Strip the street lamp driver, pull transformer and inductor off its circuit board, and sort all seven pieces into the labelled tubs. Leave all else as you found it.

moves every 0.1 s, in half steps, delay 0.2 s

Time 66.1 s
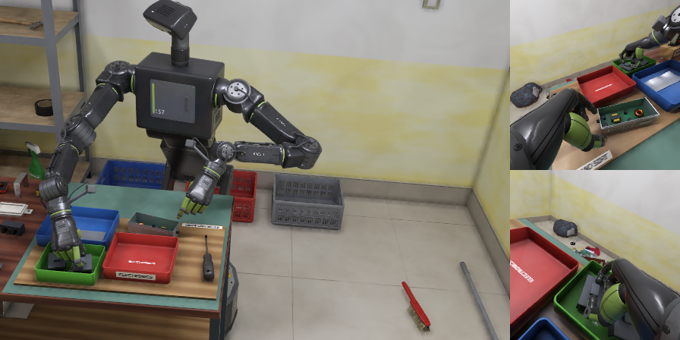C530 R403776581533594494519488403017t518525606i517570609m506545563r490543556l478542551e377729683 L467763631456590502513505599024t515482625i515429626m506457574r490460566l478461560e561734685

R508428523497490503500m500500506r500500502l501499503e452476510 L486500502490504472500t500496500i500503500m500499500r500500501l501500500
R516448547494474511500i500499500r500500502e444496522 L486500502490504472500t501485496i501513496m500500499r500500499l500500499
R524470566489462516500m500500503l500500502 L486500502490502472500t503473490i504523490m500500497r500500497l500500498
R528478575487458516500r500500502 L486500502491502474500t500502501i499495501m500500501r500499500l500500501
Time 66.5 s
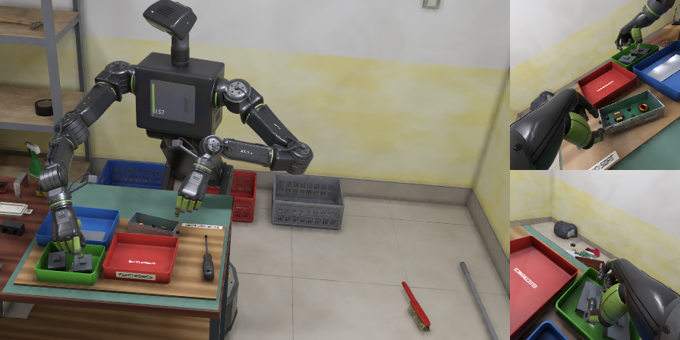C530 R404766583532595494522487403021t517523606i517572608m506544571r490541562l478540556e370726684 L465763631476597496517508598010t515473624i516439624m506457573r490460566l479461559e554735677

R529482577487456516500r500500502 L487502501493504473500r500500501l500500501
R531484576487456516500l501500501 L487500501492504471500i497485504
R533482575487456516500r500500502 L487500501490502472500i498495501e452490469
R531482576488456518500r500499501 L487502501490502472500
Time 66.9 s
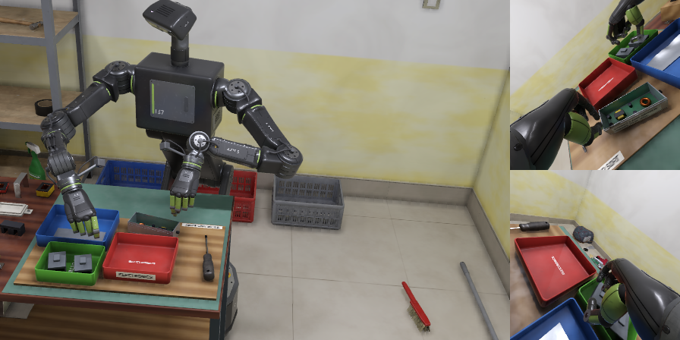C530 R409762597521598493550483415020t517522606i517572608m506544574r490541564l478540558e358729690 L463764631496599490521511597004t516467623i517439624m506457574r490460565l479461559e545736671

R531482576488456518500r500499501l500499501 L489502500493502479500
R531484576488456518500e478492514 L494500502496502491500
R531484576490456517500e480490513
R531482576489456516500e486492508
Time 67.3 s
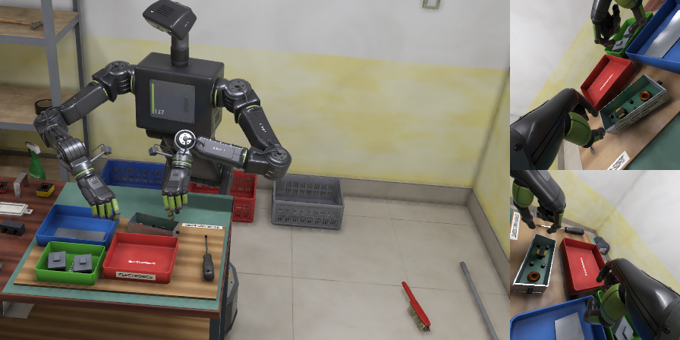C530 R415758613510599489576485437020t517523606i517572608m506544574r490540566l479540559e351729695 L461765630515598484525512596013t515473625i515434625m506456575r490460566l478461559e536734665

R530488574489460516500e485494511 L501498502
R528498575490466513500
R521504558493476509500
R511502530
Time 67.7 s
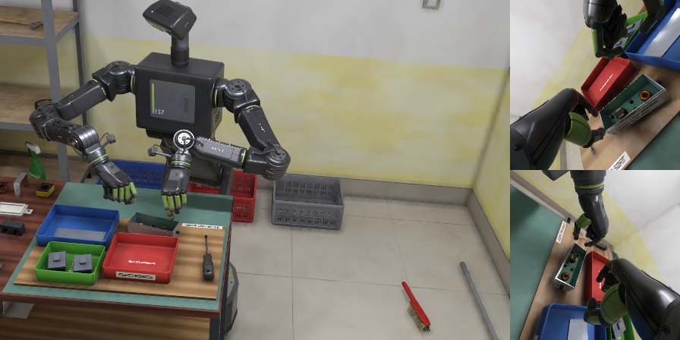C530 R421756629502598482593491464020t517523606i517572608m506544574r490540566l478539559e347727698 L461764630515597483525513596013t515473625i515434625m506456575r490460566l478461559e536734665

hold
hold
hold
hold
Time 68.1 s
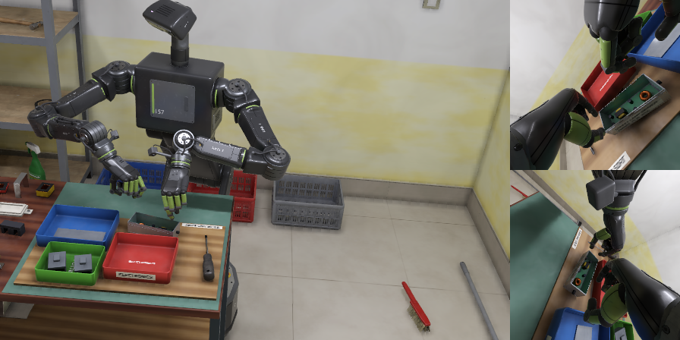C530 R424757636500598478596495474020t517523606i517572608m506544574r490540566l478539559e346728699 L461764630515597483525513596013t515473625i515434625m506456575r490460566l478461559e536734665

hold
R502496504 L502498504
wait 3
Rt500499501i500501502
Rt500494508i498508510
Rt502483516i498520516
Rt500472516i499527514
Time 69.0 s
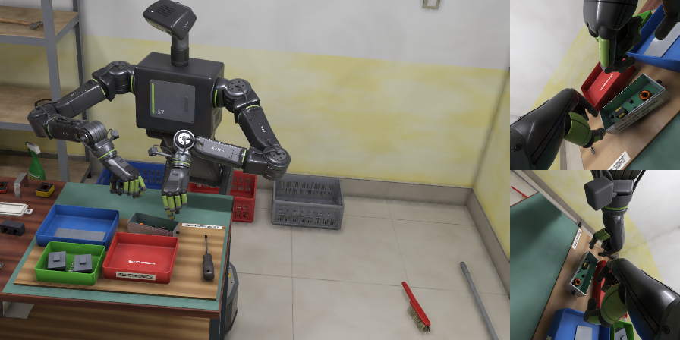C530 R424757636500598479596495474021t517522606i517572608m506544574r490540566l478539559e346728699 L461765630515597483525513596013t515473625i515434625m506456575r490460566l478461559e536734665

Rt500472508i501521506
Rt498483501i501513499
Rt497492499
hold
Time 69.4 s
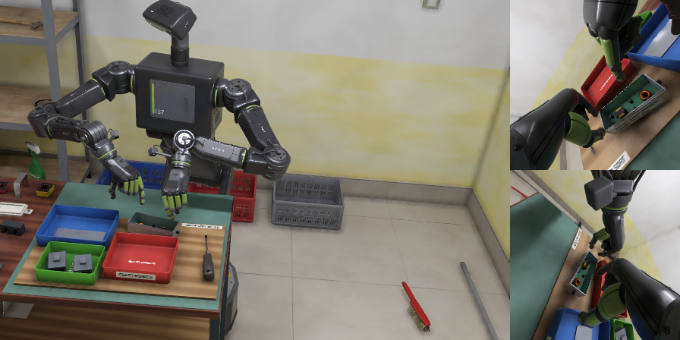C530 R424757636500598479596495474062t518496624i515601625m506544574r490540566l478539559e346728699 L461765630515597483525513596013t515473625i515434625m506456575r490460566l478461559e536734665

Rt499499500
hold
Rt500510502i499491501 L499506503
Rt500512501i500488500 L498530505501498497500
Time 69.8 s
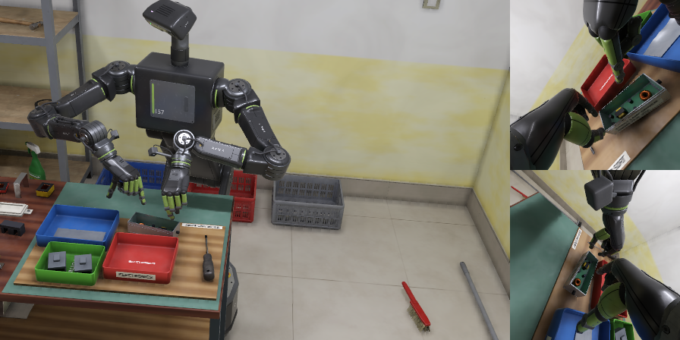C530 R424757636500598479596495474070t515488623i515603625m506544574r490540566l478539559e346728699 L461765630515597483525513596013t515473625i515434625m506456575r490460566l478461559e536734665

Rt500514501i500490500 L496548506
Rt500510500 L496546506500498500500
Rt500511500i500492499 L497538503
Rt500511500i500489500 L499534503
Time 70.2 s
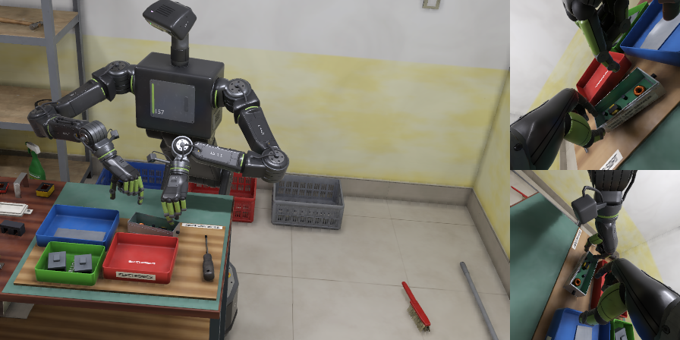C530 R424757636500598479596495474049t515503625i515590626m506544574r490540566l478539559e346728699 L461773631516597484524512596013t515473625i515434625m506456575r490460566l478461559e535738667

Rt500510500i500488500 L501530502
Rt500509500i500490500 L501516502
Rt500508500i500495500
Rt500499500i500497500
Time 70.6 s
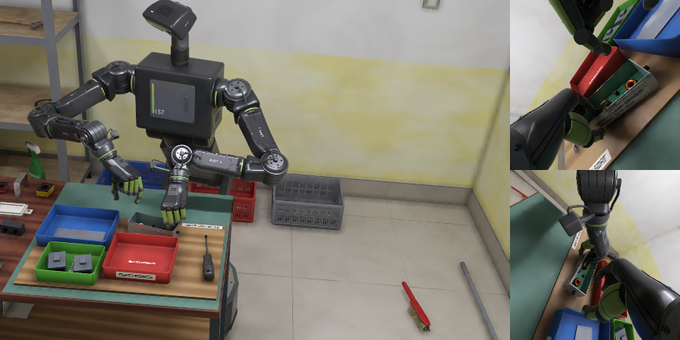C530 R424757636500598479596495474032t515514625i515578626m506544574r490540566l478539559e346728699 L461779631516597484524512596013t515473625i515433626m506456575r490460566l478461559e535741668

Rt501513497i502483496m500500499r500500498l500500499
Rt500503499i500496499m500499500r499500500l501500500 Lt500497499i501502499
Rt501519496i501484496m500500498r500500498l501500499 Lt501483496i502515496m500500498r500500499l501500499
Rt500496501i499509502m500500501r500500501l500500501 Lt503468487i505531487m500500497r500500497l501500497
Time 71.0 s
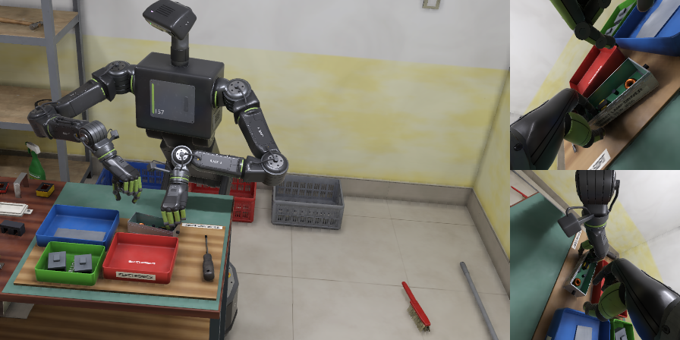C530 R424757636500598479596495474017t515523624i516566624m506544573r490540565l478539559e346728699 L461779631516597484524512596013t515473625i515433626m506456575r490460566l478461559e536741668

Ri499508502 Lt506457476i509541476m500500497
Rt499490502l500500501 Lt506457475i508541475m500500497r500500497l501500497
Li507541474m500500497r500500497l500500498
Lt507462477i507533478m500500497r500500497l500500498
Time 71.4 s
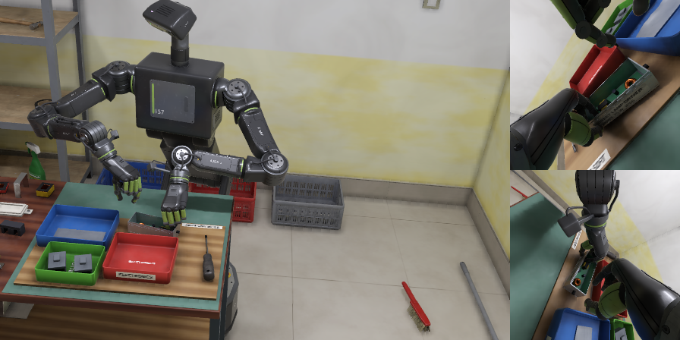C530 R424757636500598479596495474020t516523624i515571625m507544574r490540566l478539560e346728699 L461779631516597484524512596000t515463622i517443623m506456572r490460563l479461557e536741668

Lt507463479i506532481m500500497r500500497l500500498
Lt507471484i505523487m500500497r500500497l500499498
Lt506477490i503517492m500500497l500499498
Lt506484494i502510496m500500497r500499497l500499498
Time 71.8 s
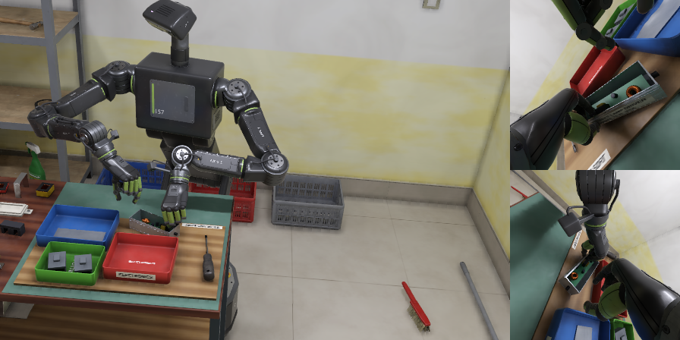C530 R424756636500598479596495474023t515520624i515573626m507544574r490540566l479539560e346728699 L461779631516597484524512596000t512459621i518450621m506456568r490460560l479461554e536741668

Lt505492498i500503500m500500497l500499498
Lt504497499i499499500m500500497l500499498
Lt503500500i498497501m500499498r499499499
Lt503502501i498495502r499498500
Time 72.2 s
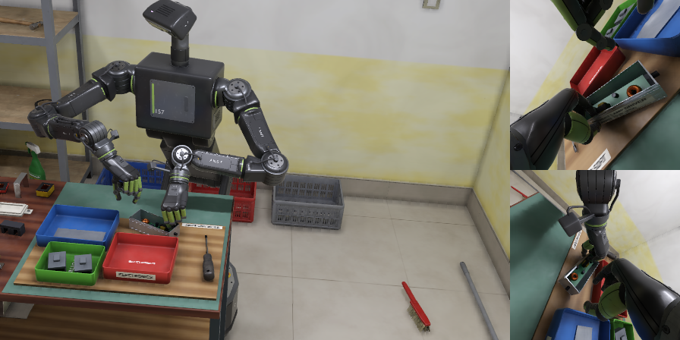C530 R424756636500598479596495474023t515520624i515573626m507544574r490540566l479539560e346728699 L461779631516597484524512596000t513460622i518448622m506456564r490459557l478459552e536741668

Lt501501501i499498501r500499500
Lt499499500i501502500m500501501r501500500
Lt498500499i501502498r501501500
Lt498502499i500499499r500501500
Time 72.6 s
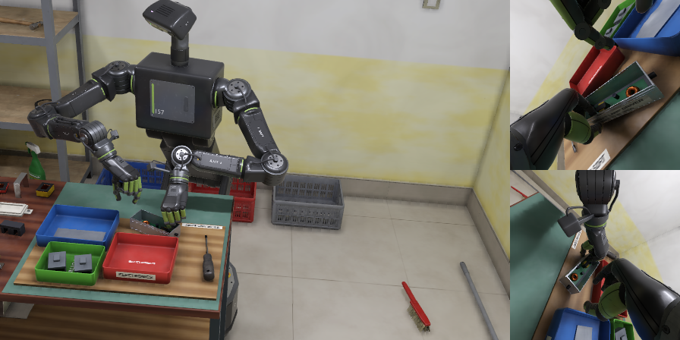C530 R424757636500598479596495474023t515520624i515573626m507544574r490540566l479539560e346728699 L461779631516597484524512596000t515462623i516445624m506455563r490458556l478459551e536741668

Lt499507500i499494500m500500501r500501501l500501501
Lt500509501i498489502m500500505r499500504l501502503
Lt501508502m500500504r500501503l500502505
Li498490503m500500507r500501506
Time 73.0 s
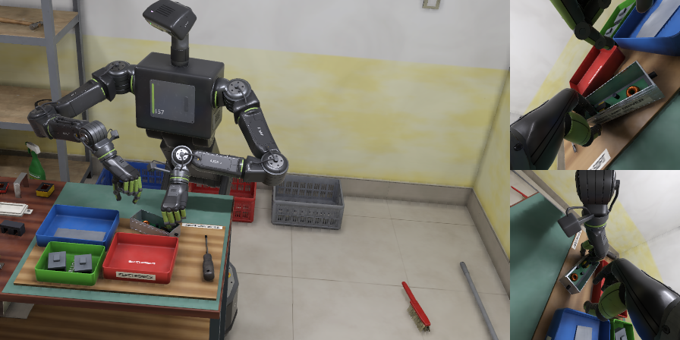C530 R424757636500598479596495474023t515520624i515573626m507544574r490540566l479539560e346728699 L461779631516597484524512596001t513466622i517443623m507456564r491459557l478459551e536741668

L501490502t501503501i499492502l500500502
L501464502i499493501m500500505l500499503e498480490
L500440500r500500502e497470484
L500434500i500501500m500500502r500500502e495470485
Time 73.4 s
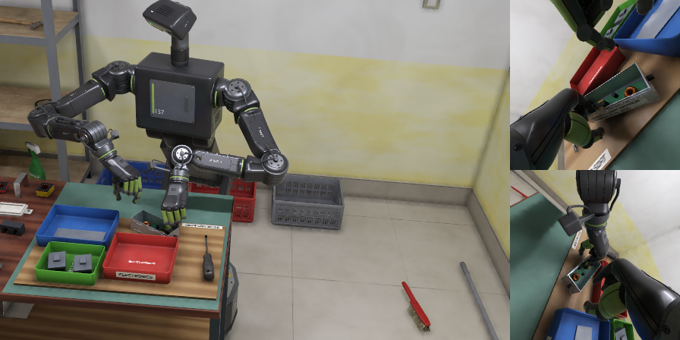C530 R424757636500598479596495474023t515520624i515573626m507544574r490540566l479539560e346728699 L461778631516597484524512596013t514472624i515431626m507457571r491461563l478461556e536741668

L504442498502502504500i500504500r499499502l501501502
L509458492508506514500
L516478487515508524500
L519488483517510530500
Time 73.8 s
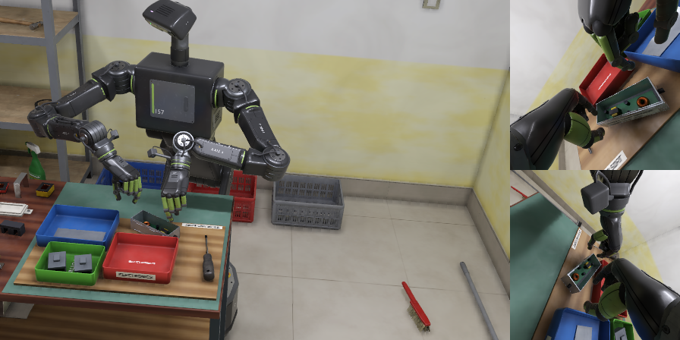C530 R424756636500598479596495474023t515520624i515573626m507544574r490540566l479539560e346728699 L461764630511598486526511596014t515473624i515432626m507457574r490460565l479461559e538734666

R513502499500502500500 L519492483515510530500
R544512490500508500500 L519494483515510530500
R573522482500516500500 L518494481517510530500
R587526480498518501500 L520494481517510530500
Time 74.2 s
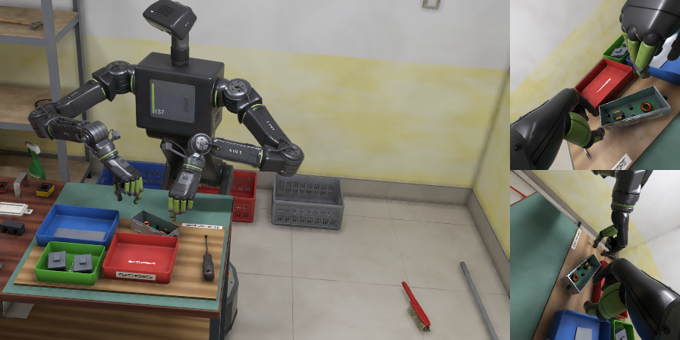C530 R426757636500598479596495473023t515520624i515573626m507544574r490540566l479539560e346728699 L464763627492600496530506595013t515473624i515433626m507457574r490460566l479461559e547733671

R587526480498518501500 L520494481515510530500
R585526481498520501500 L519494483516510532500
R573522483498518501500 L517494484516510532500
R542512491 L516494482515510530500
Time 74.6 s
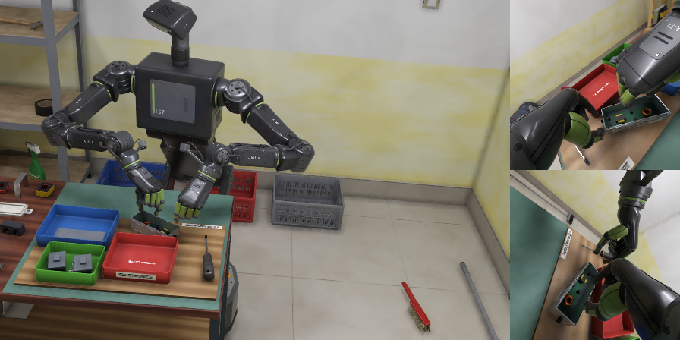C530 R444763631496598480592495461023t515520624i515573626m507544574r490540566l479539560e359730691 L467762623470595510537502593013t515473624i515433626m507457574r490460566l479461559e555732678

L513494484513508525500
R496498502 L505494491509504516500
hold
hold
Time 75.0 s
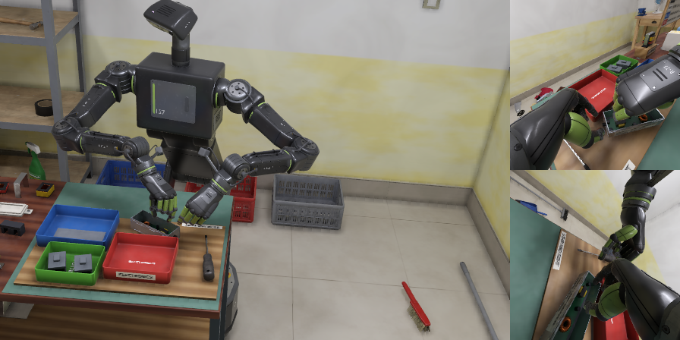C530 R452766629495598479589495455023t515520624i515573626m507544574r490540566l479539560e368732687 L470761620453585522543500590013t515473624i515433626m507457574r490460566l479461559e559733682

hold
R507512495500510500500 Lt500509500i500492500
R510526489499518498500 Lt500521500i500480500
R508532492499514498500 Lt500521500i500480500
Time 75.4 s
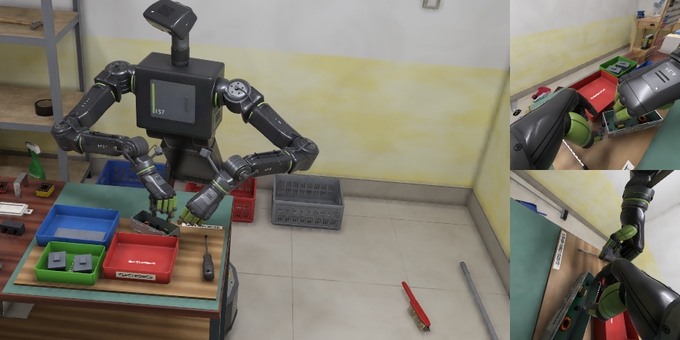C530 R452766629495598479589495455023t515520624i515573626m507544574r490540566l479539560e368732687 L470761620452585523543500590013t515473624i515432626m507457574r490460566l479461559e559733682

R502532499
R499534503
R497530503e502510504
R497518503
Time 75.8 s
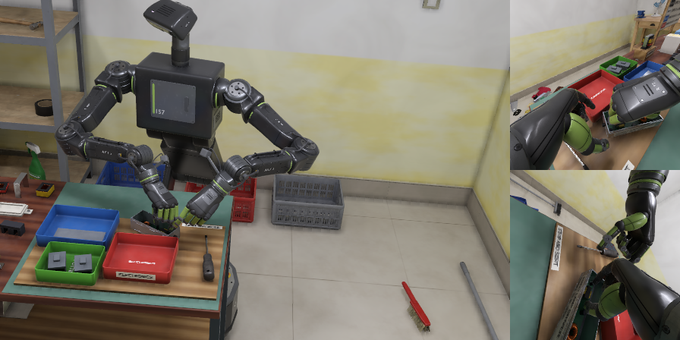C530 R454773627494598480585495447023t515520624i515573626m507544574r490540566l479539560e370735687 L470761620452585523543500590045t514494624i515412626m507457574r490460566l479461559e559733682

hold
hold
hold
hold
